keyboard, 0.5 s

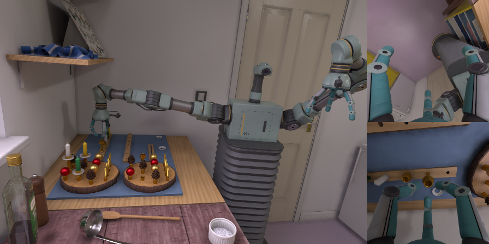R -424 438 1185, -1 100 0, -40 -1 -91, 35, tips 0 -25 147, 22 13 147, -22 12 147. L 586 150 859, 0 100 0, -100 0 1, 142, tips 0 82 147, 71 -41 147, -71 -41 147. Base. Camera 568, 2 27 96, 100 -8 0

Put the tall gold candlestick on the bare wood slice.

R> d1 f13 x1
